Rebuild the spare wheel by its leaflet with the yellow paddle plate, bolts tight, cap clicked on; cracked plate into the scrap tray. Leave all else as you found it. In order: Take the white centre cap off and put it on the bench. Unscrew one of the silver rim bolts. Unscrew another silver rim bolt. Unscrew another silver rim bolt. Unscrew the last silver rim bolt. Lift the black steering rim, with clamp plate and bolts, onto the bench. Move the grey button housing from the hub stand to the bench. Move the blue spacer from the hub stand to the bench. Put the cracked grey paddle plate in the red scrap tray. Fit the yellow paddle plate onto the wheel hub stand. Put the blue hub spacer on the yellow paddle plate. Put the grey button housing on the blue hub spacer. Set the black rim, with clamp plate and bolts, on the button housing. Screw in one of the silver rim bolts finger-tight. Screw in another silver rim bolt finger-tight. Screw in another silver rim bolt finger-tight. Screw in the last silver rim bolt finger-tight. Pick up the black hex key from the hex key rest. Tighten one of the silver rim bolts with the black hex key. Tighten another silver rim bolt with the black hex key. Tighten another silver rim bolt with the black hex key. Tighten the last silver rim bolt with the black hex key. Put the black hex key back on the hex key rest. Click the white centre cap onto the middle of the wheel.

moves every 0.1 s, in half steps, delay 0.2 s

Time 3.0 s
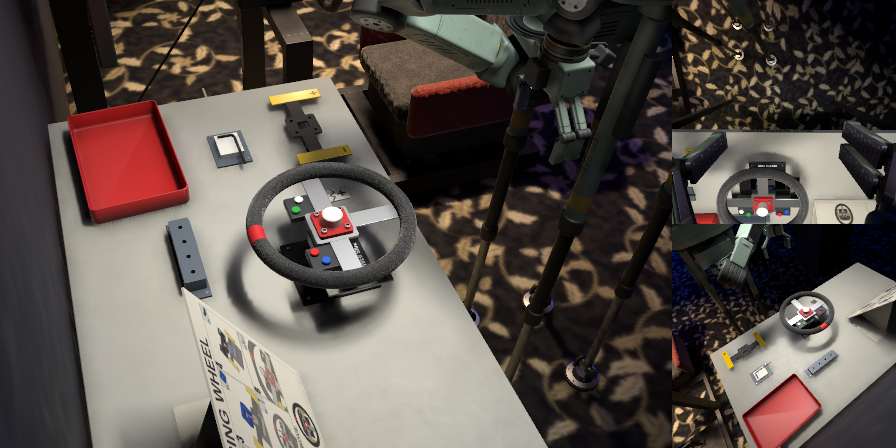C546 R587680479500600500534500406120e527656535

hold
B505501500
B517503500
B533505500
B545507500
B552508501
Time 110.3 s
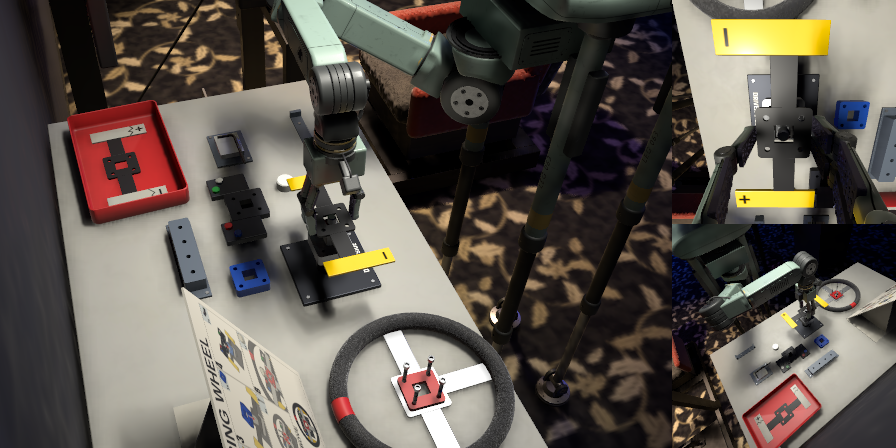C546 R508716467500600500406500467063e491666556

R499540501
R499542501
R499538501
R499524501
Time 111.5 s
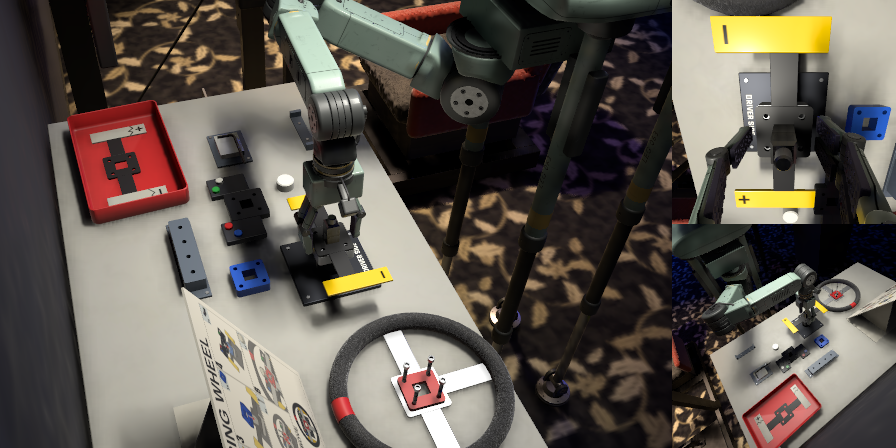C546 R508727467500600500406500467076e489671556

R500450500
R500444500
R499448499
R486458497
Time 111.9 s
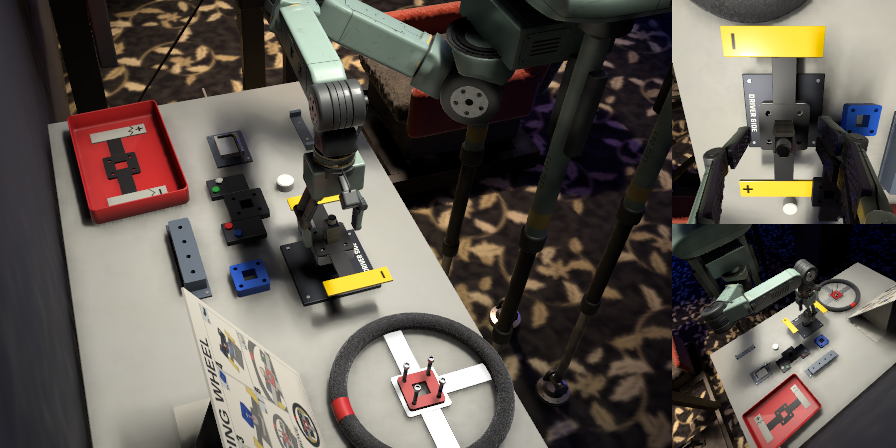C546 R508720467500600499406500467076e491667556

R475472493501500501495
R461492490
R448512485500500500500
R431526481
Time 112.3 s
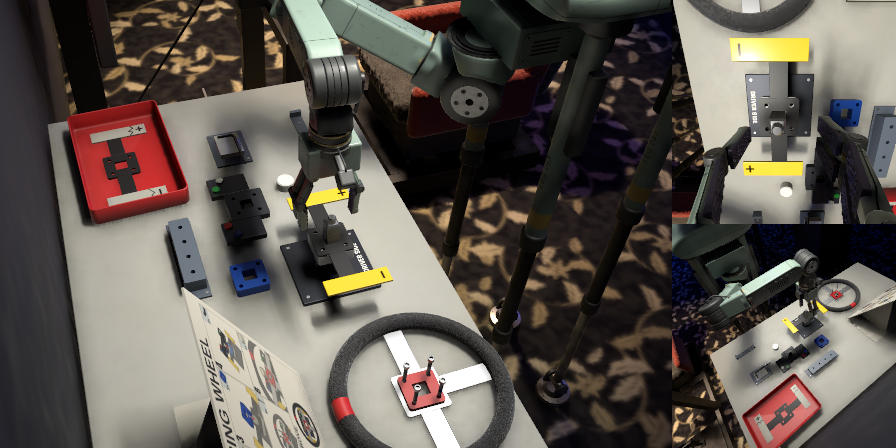C546 R504712466500600500406500467073e491665554

R417534478
R406546475
R412550475
R431554481
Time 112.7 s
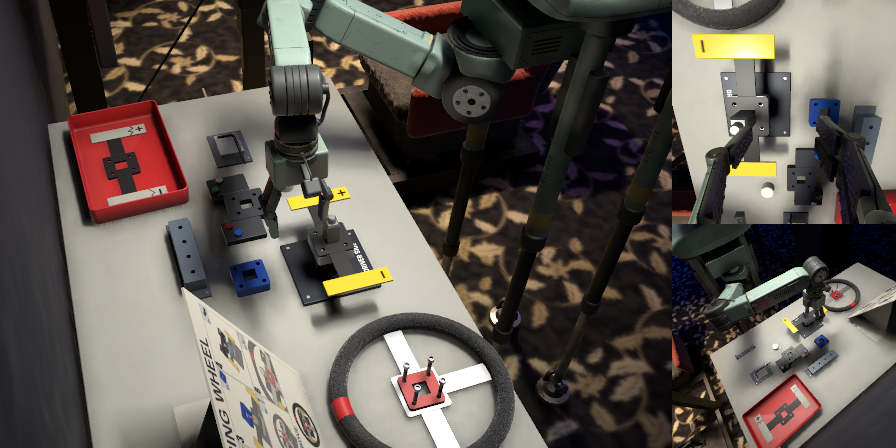C546 R489717462501600500406501467072e488671550

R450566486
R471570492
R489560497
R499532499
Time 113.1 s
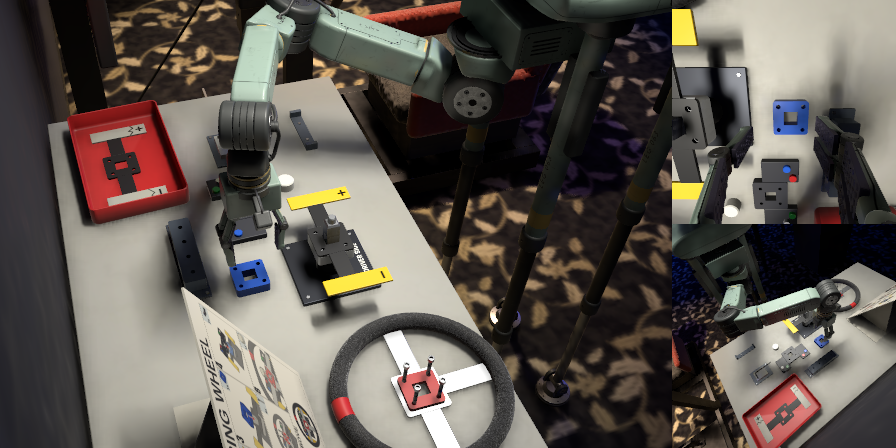C546 R475730458501600500406501467072e486678547

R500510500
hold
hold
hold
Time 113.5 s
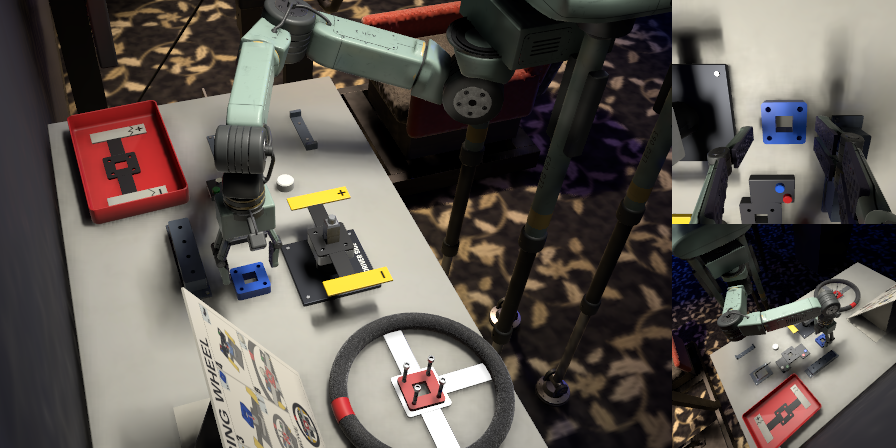C546 R475736458500600500406500467072e485680548

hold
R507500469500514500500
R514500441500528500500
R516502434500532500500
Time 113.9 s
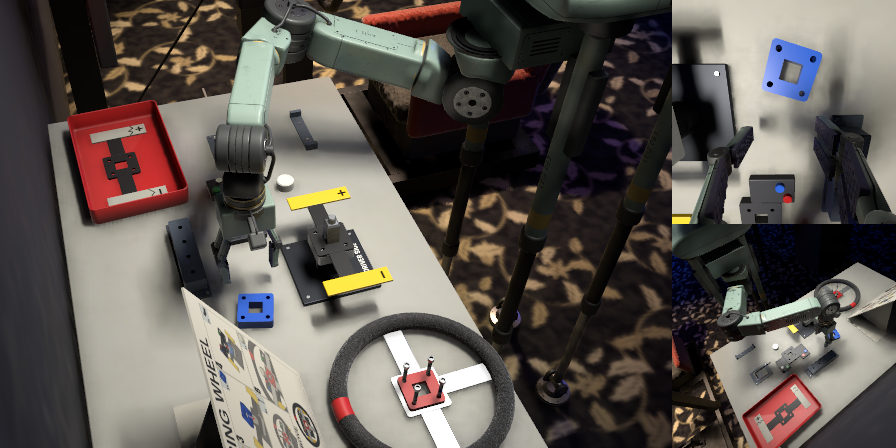C546 R475736458500600500406500467072e485680548

R514502444500528500500
R507500469500516500500
R503500489
hold
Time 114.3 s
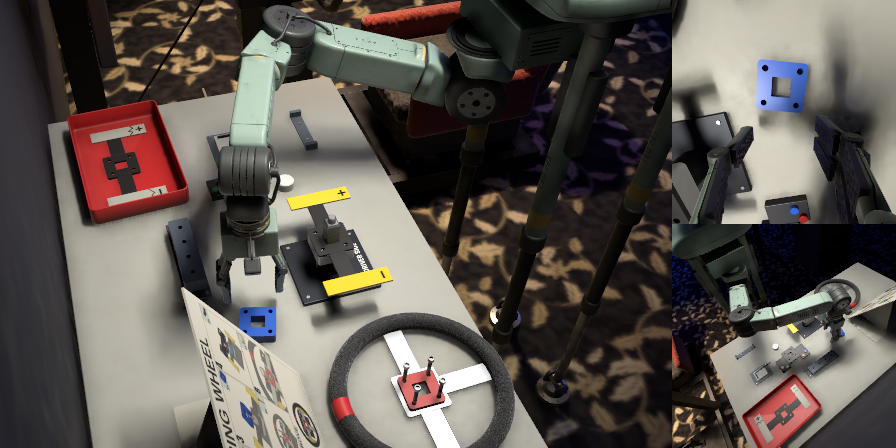C546 R478736444500600500401500489072e486679534

hold
hold
R504500478500502500500
R509500457500506500500
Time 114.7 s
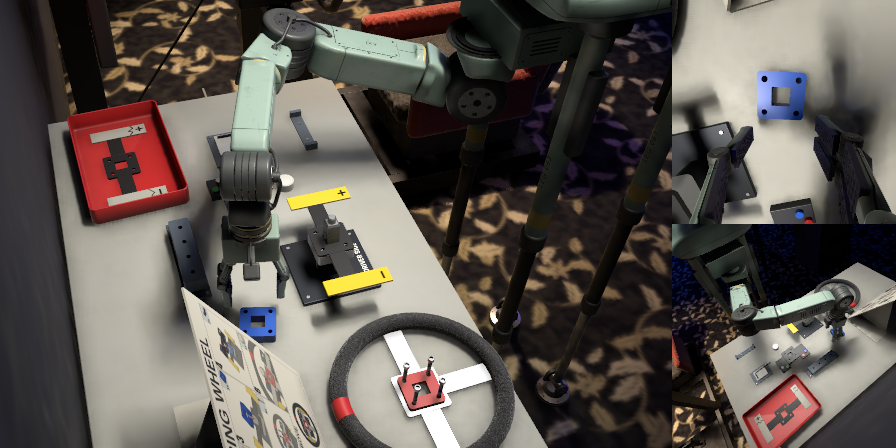C546 R478736444500600500401500490072e486679534

R511500452500506500500
R507500461499504501500
R505500476499502501500
hold
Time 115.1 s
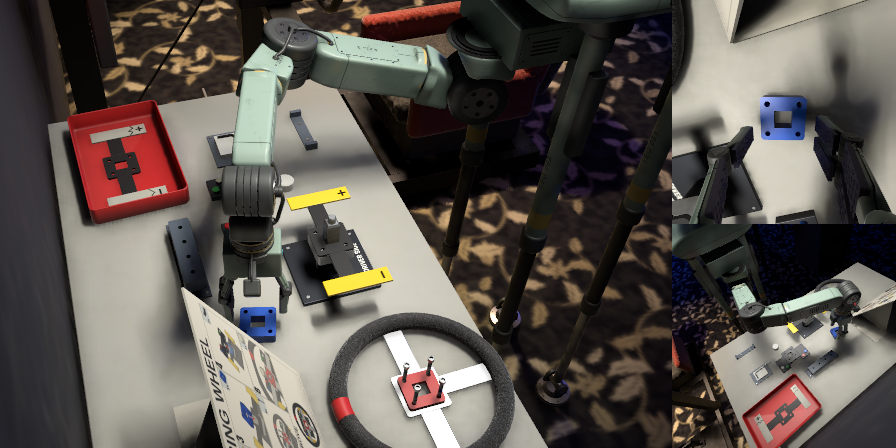C546 R480736435500600500400500494071e487679525

hold
hold
R499512501
R499524501
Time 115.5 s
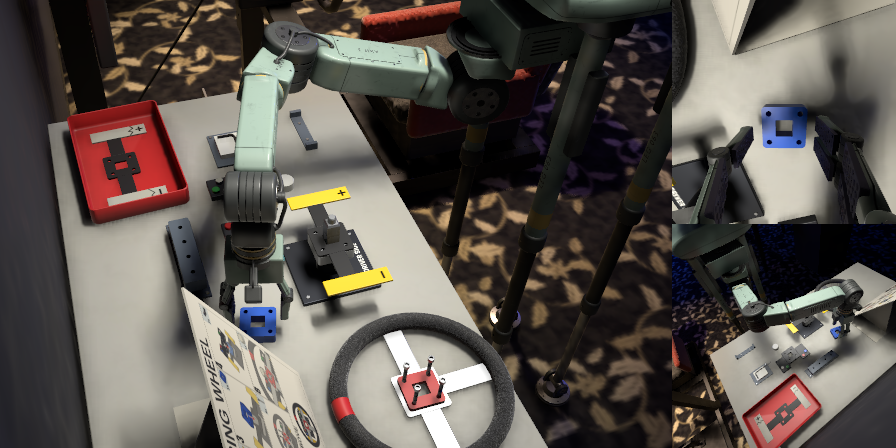C546 R480736434500600500400500494072e487679524

R499530501
R500524500
R500512500
R500504500
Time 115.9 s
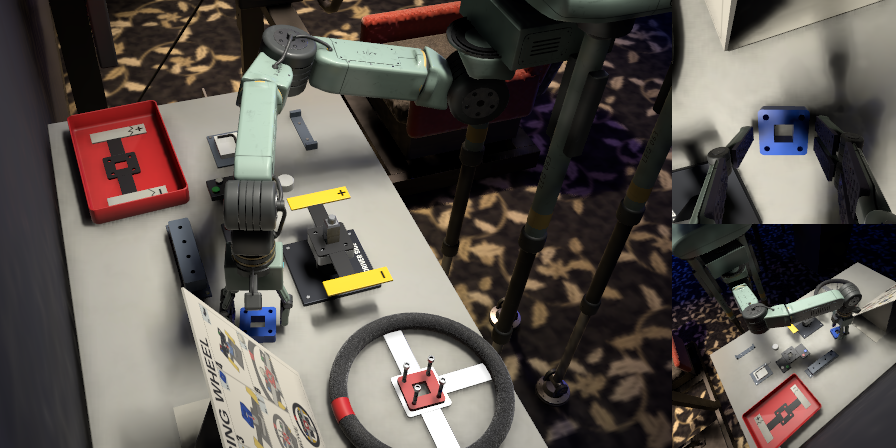C546 R480742434500600500400500494072e486682524

hold
R500500500500500500481
hold
hold
hold
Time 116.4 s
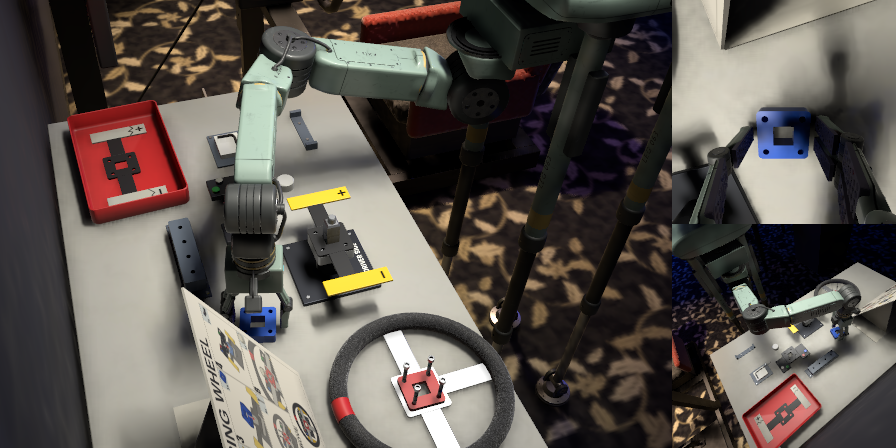C546 R480742434500600500400500494069e486682524

hold
hold
hold
hold
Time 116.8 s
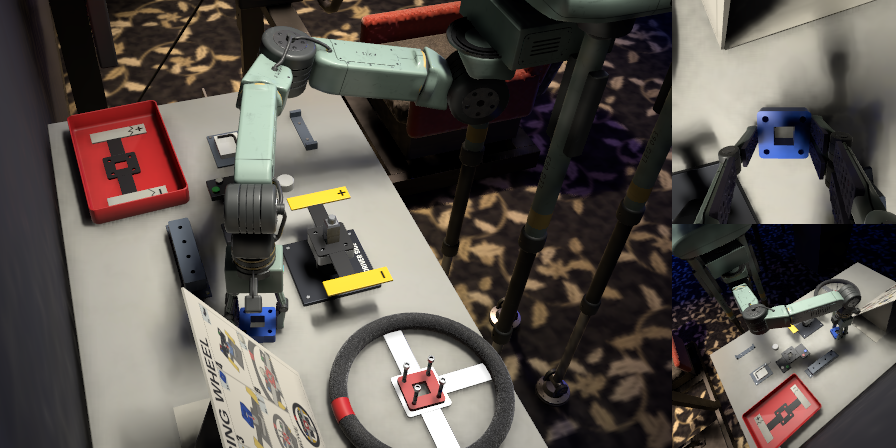C546 R480742434500600500400500494058e486682524

R500470500
R500440500
R501418501
R504412504
R516414518500496500500
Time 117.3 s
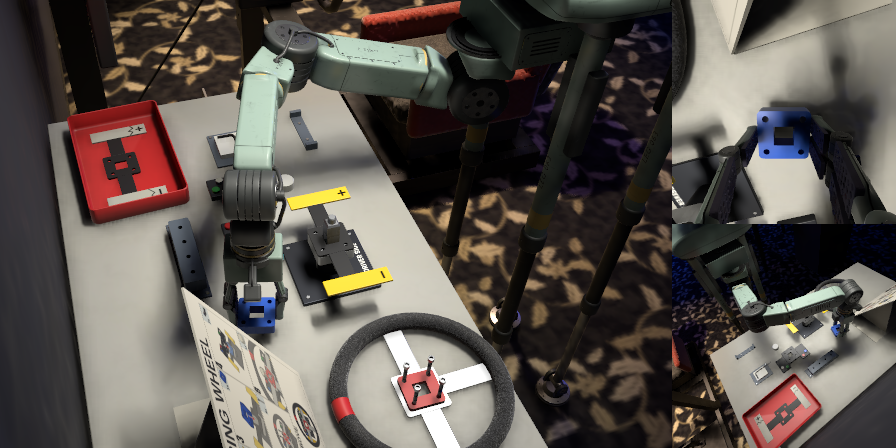C546 R480731434500600500400500494058e488677524

R531422534501492499500
R544440551501488499500
R552460563501484499500
R559470571501482499500
